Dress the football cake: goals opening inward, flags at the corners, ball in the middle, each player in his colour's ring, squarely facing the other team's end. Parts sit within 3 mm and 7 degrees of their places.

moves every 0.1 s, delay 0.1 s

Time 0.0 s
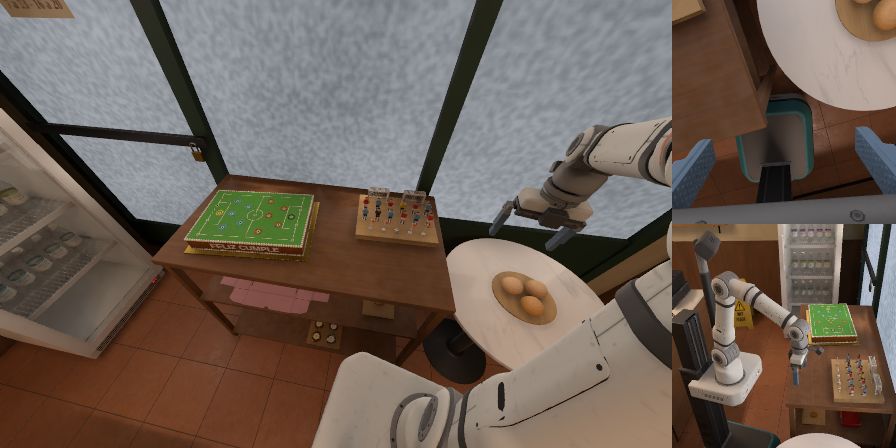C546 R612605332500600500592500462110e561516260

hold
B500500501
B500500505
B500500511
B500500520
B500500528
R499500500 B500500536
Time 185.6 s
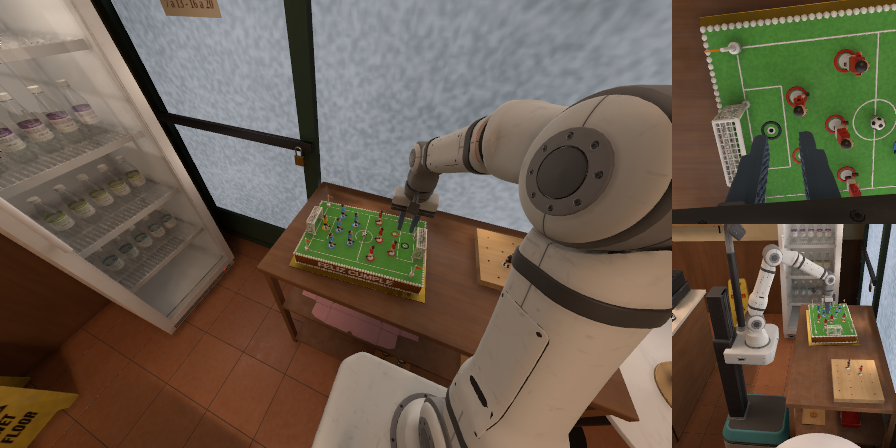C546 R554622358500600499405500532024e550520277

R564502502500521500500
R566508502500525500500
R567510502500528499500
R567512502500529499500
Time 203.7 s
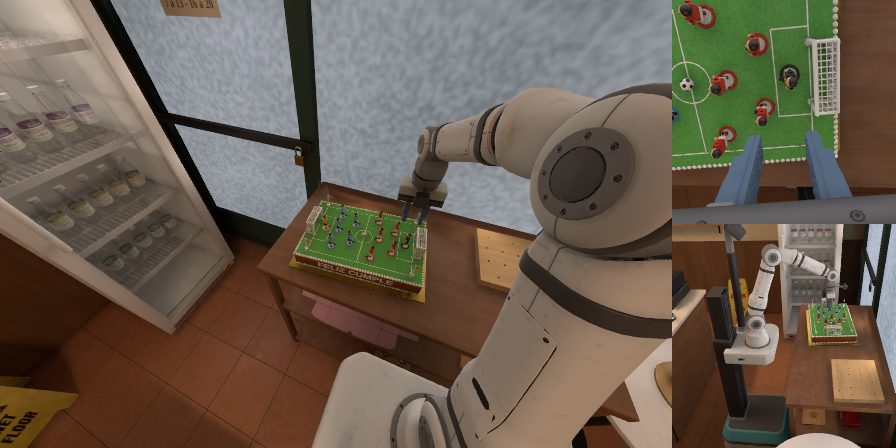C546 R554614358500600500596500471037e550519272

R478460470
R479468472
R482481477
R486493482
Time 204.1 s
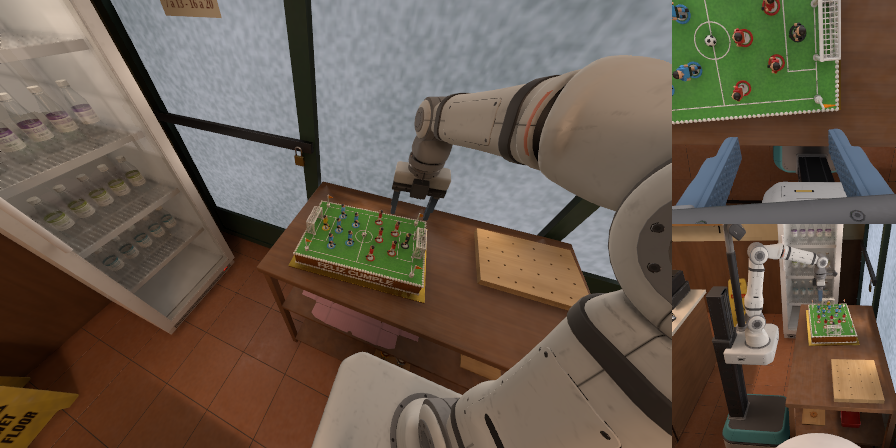C546 R545597346501600501596500471069e548515255

R492503490
R497507496
R500507499
R500503500
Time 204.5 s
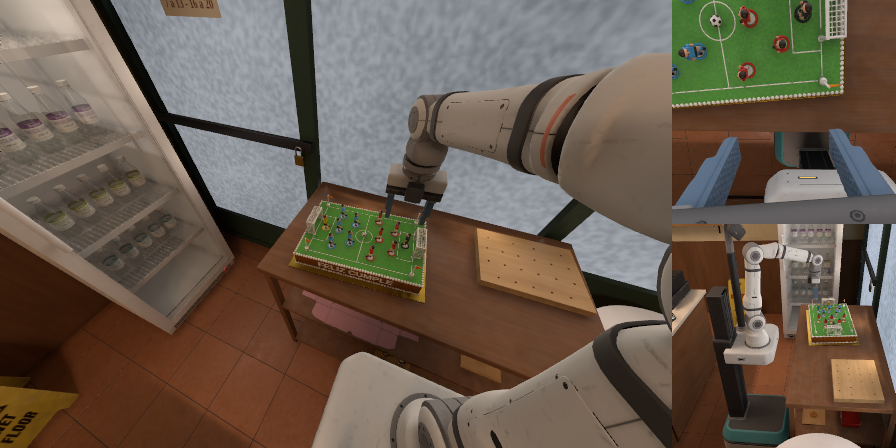C546 R542596341500600500596500471069e548514250

hold
hold
hold
R500500500
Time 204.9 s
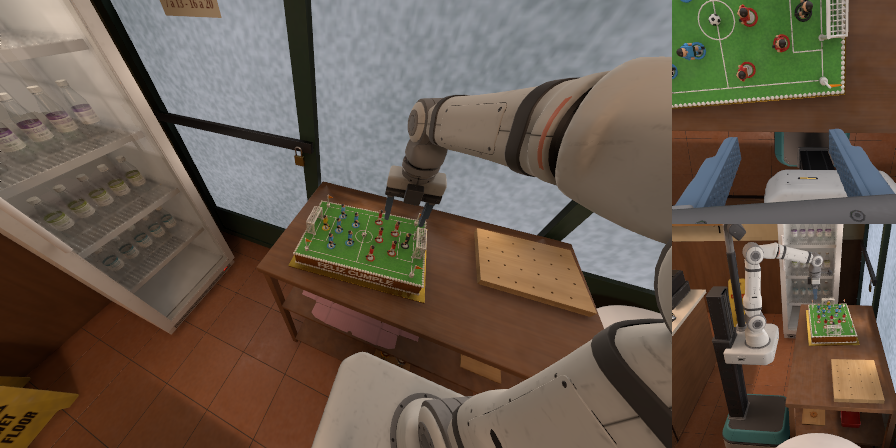C546 R542597341500600500596500471069e548514251

hold
hold
hold
hold
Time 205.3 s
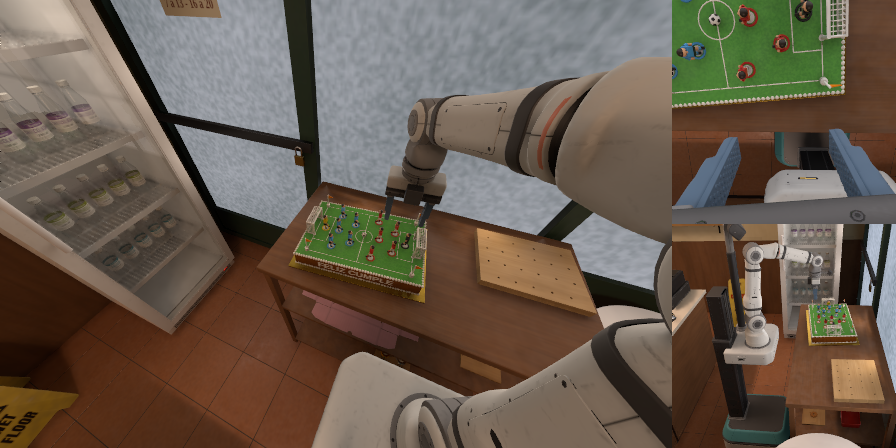C546 R542597341500600500596500471069e548514251

done
